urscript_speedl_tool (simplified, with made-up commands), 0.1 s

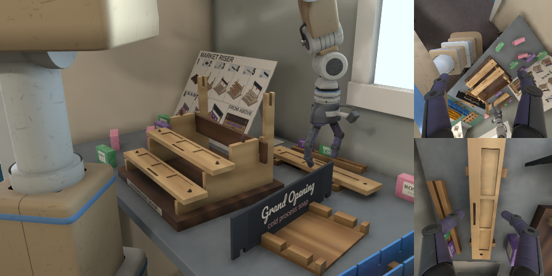R 282 382 915, 0 100 0, -83 0 -56, 70, tips 0 -44 146, 0 43 147. L -326 -33 916, 0 100 0, 20 0 98, 126, tips 0 75 146, 0 -74 147. Base. Camera 436, -1 33 94, 100 4 0

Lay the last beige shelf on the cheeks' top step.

right: speedl(in_tool([-0.043, -0.002, 0.018, 0.00, 0.00, 0.00]), a=5)
right: rq_move(111)
right: set_thumb([0.000, 0.000, 0.000])
right: set_index([0.000, 0.000, 0.000])
left: speedl(in_tool([0.000, 0.000, 0.000, 0.00, 0.00, 0.00]), a=5)
left: rq_move(0)
left: set_thumb([0.000, 0.000, 0.000])
left: set_index([0.000, 0.000, 0.000])
set_base([0.000, 0.000, 0.00])
